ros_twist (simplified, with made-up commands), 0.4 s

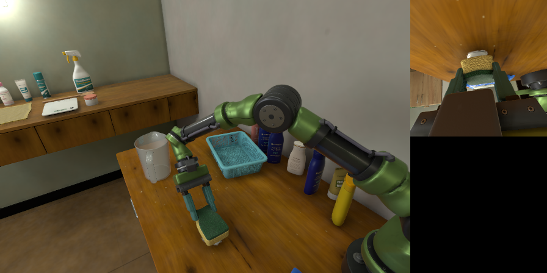R 409 133 52, -60 22 -77, -34 -94 0, 47. Camera 105 430 532, 60 -63 -49, -74 -67 -5

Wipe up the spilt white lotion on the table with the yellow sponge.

twist: {linear: {x: 0.004, y: -0.001, z: -0.060}, angular: {x: -0.02, y: -0.07, z: 0.00}}
gripper: {position: 0.046}
